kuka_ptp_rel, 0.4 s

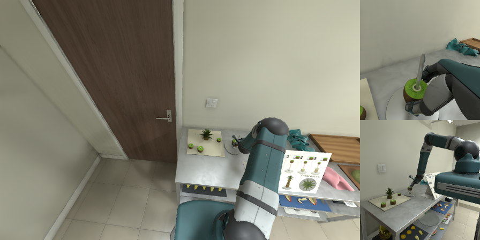R joints 24 61 100 -29 46, 648 -221 84, 45 27 -85, 52 -86 0, 48, tips 15 14 124, 24 77 125, 7 77 125. Torso joints 843. Base. Camera 21 181 919, 71 8 -70, 11 -99 0

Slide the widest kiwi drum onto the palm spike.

PTP_REL {A1 0.05, A2 3.43, A3 -2.10, A4 -1.33, A5 -0.03}
GRIP(33.5)
